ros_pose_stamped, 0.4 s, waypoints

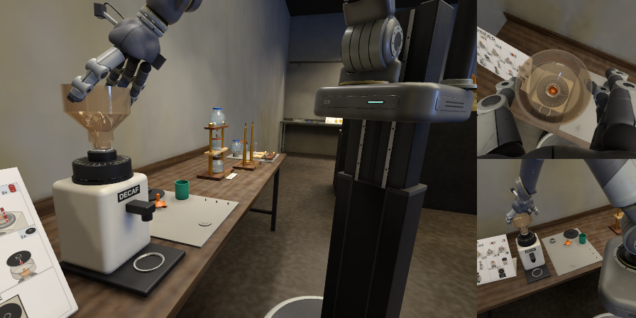R 663 -252 407, 53 -35 -77, -52 -85 3, 126, tips 0 -80 176, 30 98 175, 0 70 179, -30 95 176. Base. Camera 712 381 388, -54 -81 -21, -84 55 3
pose: {position: {x: 0.6626, y: -0.2520, z: 0.4073}, orientation: {x: 0.908, y: -0.249, z: 0.320, w: 0.104}}
gripper: {position: 0.1263}
thumb: {thumb_x: 0.0000, thumb_y: -0.0799, thumb_z: 0.1763}
index: {index_x: 0.0303, index_y: 0.0981, index_z: 0.1753}
middle: {middle_x: 0.0000, middle_y: 0.0697, middle_z: 0.1786}
ring: {ring_x: -0.0303, ring_y: 0.0946, ring_z: 0.1761}
base: {forward: 0.0000, left: 0.0000, turn_left: 0.000}

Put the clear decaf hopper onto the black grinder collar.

pose: {position: {x: 0.6625, y: -0.2512, z: 0.3907}, orientation: {x: 0.908, y: -0.249, z: 0.320, w: 0.104}}
gripper: {position: 0.1115}
thumb: {thumb_x: 0.0000, thumb_y: -0.0679, thumb_z: 0.1789}
index: {index_x: 0.0303, index_y: 0.0983, index_z: 0.1753}
middle: {middle_x: 0.0000, middle_y: 0.0505, middle_z: 0.1797}
base: {forward: 0.0001, left: 0.0000, turn_left: 0.000}
